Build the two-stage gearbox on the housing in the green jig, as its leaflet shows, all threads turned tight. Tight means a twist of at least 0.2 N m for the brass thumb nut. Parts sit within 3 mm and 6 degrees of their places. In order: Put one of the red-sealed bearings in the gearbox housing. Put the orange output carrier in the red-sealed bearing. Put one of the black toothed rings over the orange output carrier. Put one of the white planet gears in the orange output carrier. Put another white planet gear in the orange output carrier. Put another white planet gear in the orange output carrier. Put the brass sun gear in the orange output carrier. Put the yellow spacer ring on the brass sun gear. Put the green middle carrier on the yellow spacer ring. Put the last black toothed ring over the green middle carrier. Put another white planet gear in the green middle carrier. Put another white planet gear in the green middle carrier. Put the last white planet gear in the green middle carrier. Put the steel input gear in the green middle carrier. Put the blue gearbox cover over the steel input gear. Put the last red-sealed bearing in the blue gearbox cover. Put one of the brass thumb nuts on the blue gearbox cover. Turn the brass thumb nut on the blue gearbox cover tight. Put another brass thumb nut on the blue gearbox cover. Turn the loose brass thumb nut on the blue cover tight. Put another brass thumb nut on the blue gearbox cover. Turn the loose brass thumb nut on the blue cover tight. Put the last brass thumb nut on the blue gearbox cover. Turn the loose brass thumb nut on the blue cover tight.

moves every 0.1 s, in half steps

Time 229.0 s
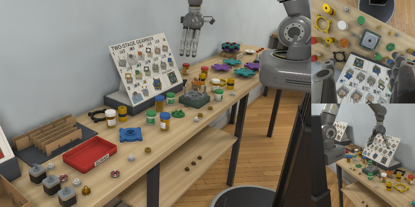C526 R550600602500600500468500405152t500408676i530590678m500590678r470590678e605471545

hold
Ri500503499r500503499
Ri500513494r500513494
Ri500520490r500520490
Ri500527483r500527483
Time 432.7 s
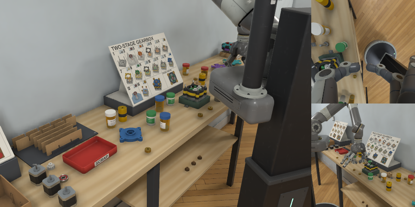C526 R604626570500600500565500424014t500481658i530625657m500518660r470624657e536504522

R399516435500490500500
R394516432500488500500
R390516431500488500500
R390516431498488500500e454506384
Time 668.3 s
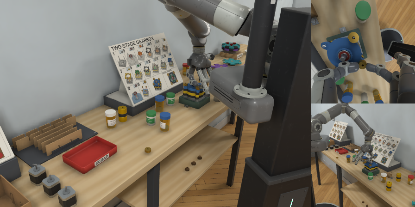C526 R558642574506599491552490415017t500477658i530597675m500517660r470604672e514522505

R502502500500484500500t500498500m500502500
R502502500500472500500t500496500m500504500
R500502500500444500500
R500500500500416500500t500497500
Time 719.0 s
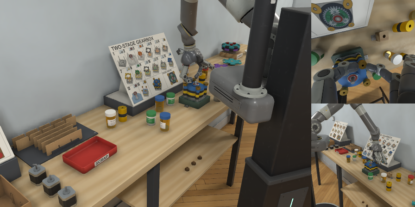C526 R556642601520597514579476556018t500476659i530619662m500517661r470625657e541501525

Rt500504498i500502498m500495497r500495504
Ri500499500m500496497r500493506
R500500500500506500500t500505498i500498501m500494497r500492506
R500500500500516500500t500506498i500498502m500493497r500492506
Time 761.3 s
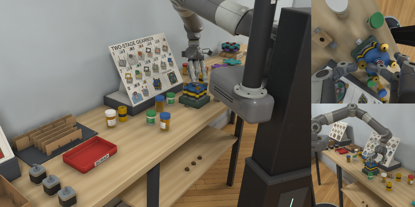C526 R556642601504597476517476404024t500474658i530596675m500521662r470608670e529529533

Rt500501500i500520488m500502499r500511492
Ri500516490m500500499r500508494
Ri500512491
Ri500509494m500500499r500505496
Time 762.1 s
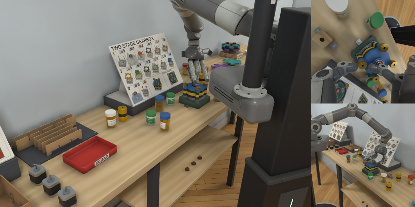C526 R556642601504597476516476404026t500474658i530624657m500523660r470618663e529529533

R501494496500502500500
R506478487504504499500
R507460474508502501500
R511442459511500502500t500502499r500505496
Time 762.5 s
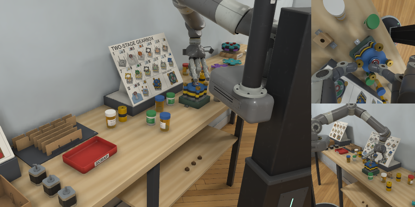C526 R557638598503598479515479403026t500474659i530624657m500523660r470619662e528524529

R515428450514500501500t500501499
R516418444516500501500
R516416442516500501500r500504496
R514424446514500501500
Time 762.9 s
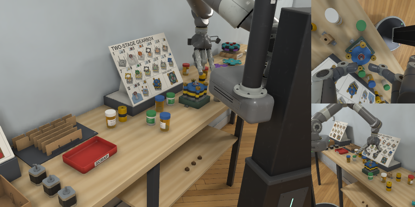C526 R560621587501600492515492401025t500475658i530624657m500523660r470623659e527505511

R512440455512500500500
R510456468508500501500r500504496
R507470480504500499500
R502486491
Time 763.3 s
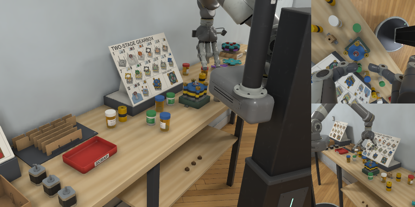C526 R562610579500600500515500401025t500475658i530624657m500523660r470622660e530495498

hold
R500500502500500500500
hold
R502500500
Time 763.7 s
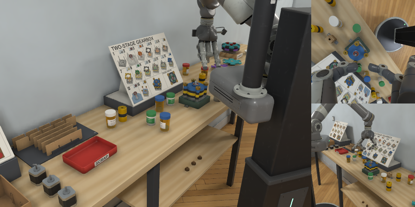C526 R562610579500600500515500401025t500475658i530624657m500523660r470622660e530495498

hold
hold
hold
hold
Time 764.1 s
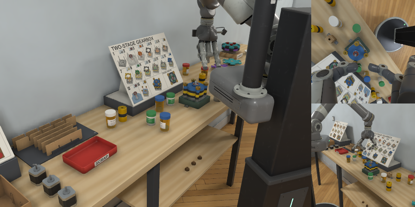C526 R562610579500600500515500401025t500475658i530624657m500523660r470622660e530495498

hold
hold
hold
hold
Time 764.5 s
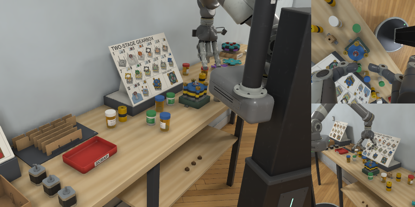C526 R562610579500600500515500401025t500475658i530624657m500523660r470622660e530495498

done
